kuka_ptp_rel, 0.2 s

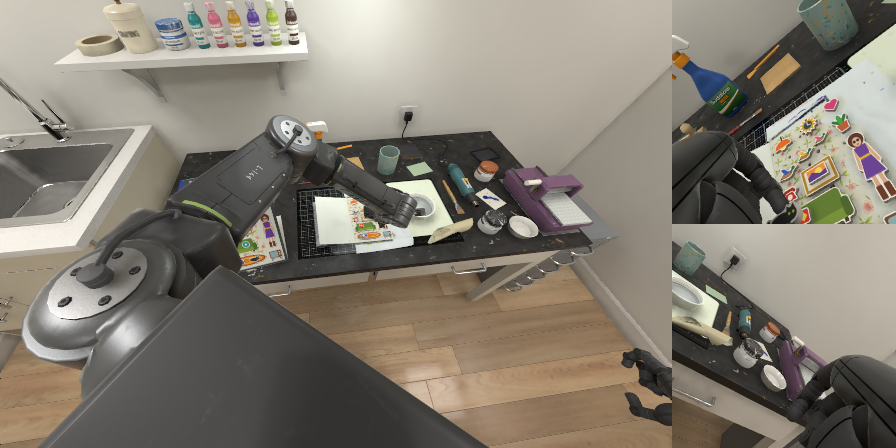R joints -50 52 41 130 70 -39 -9, 378 -379 234, 28 9 -96, 91 28 30, 22, tips 14 15 90, 14 63 92, 6 37 62, -8 34 55, -18 33 50. L joints 82 21 -120 85 51 -78 131, 556 151 106, 1 0 -100, -64 -77 -1, 3, tips 15 -27 90, 15 -48 92, 5 -37 52, -9 -36 47, -19 -35 42. Torso joints 801. Base. Head 31 54. Camera 115 36 701, 49 30 -81, 52 -85 0

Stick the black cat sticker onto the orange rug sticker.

R: PTP_REL {A1 -0.06, A2 -0.01, A3 0.16, A4 0.01, A5 0.16, A6 -0.05, A7 -0.08}
R: GRIP(22.5)
L: PTP_REL {A1 -0.87, A2 -0.88, A3 -0.83, A4 -1.61, A5 -0.23, A6 1.16, A7 0.40}
L: GRIP(0.0)
